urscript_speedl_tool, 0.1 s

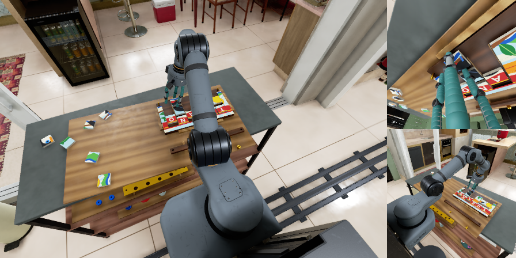R -112 720 681, -25 97 -7, 91 26 32, 58. Base. Camera 767, 0 82 57, 100 0 0

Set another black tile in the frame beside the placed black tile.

speedl(in_tool([-0.026, -0.005, -0.001, -0.03, 0.07, 0.00]), a=5)
rq_move(119)
set_base([0.000, 0.000, 0.00])
